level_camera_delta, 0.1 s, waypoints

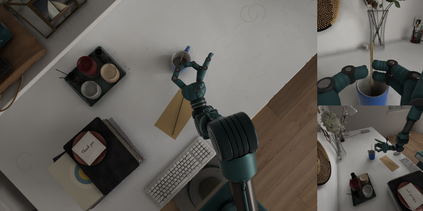R 97 1177 248, -33 0 94, 94 0 33, 5, tips 0 -13 128, 35 101 131, 12 11 131, -12 11 131, -35 101 131. Camera 1341, 0 100 7, 100 0 0

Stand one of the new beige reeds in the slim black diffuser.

R492500522499500500501t500500500i500502498m500500500r500500500l500502498
